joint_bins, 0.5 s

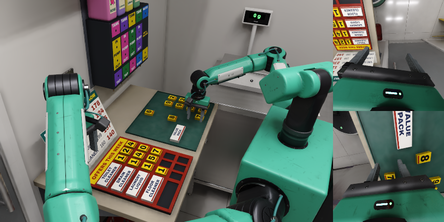R joints 119 64 -122 120 -82 78 -50, 487 -327 960, 0 1 -100, 98 20 0, 53. L joints 128 59 -99 99 -67 109 -137, 520 359 1211, 0 0 -100, 0 100 0, 110. Torso joints 594. Camera 65 701 1730, 41 -72 -56, -85 -52 5

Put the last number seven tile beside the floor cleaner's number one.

131 154 122 112 120 135 92 122 128 128 128 127 128 128 128 255 127
